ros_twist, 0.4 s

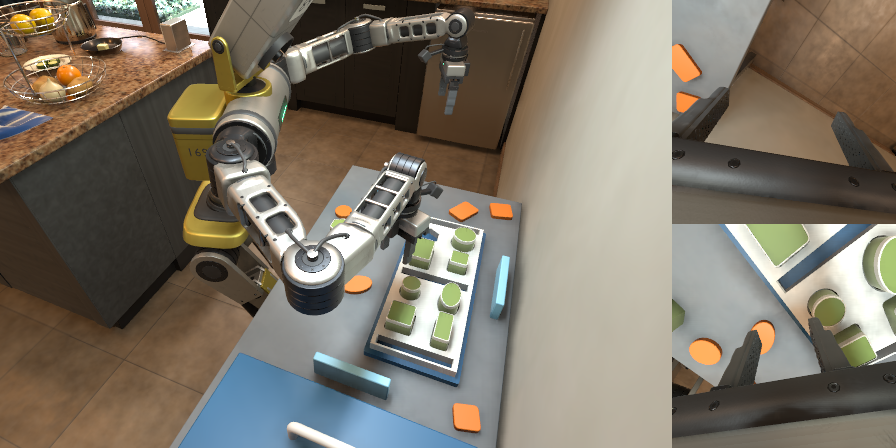R 369 -222 121, 0 0 -100, 73 -68 0, 51. L 535 275 231, 0 0 -100, 0 100 0, 110. Base. Camera 266 -842 767, -3 74 -68, 100 4 0

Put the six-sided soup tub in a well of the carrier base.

right_twist: {linear: {x: -0.178, y: 0.217, z: -0.021}, angular: {x: 0.00, y: 0.00, z: 0.52}}
right_gripper: {position: 0.063}
left_twist: {linear: {x: 0.000, y: 0.000, z: 0.000}, angular: {x: 0.00, y: 0.00, z: 0.00}}
left_gripper: {position: 0.110}
cmd_vel: {linear: {x: 0.000, y: 0.000}, angular: {z: 0.000}}
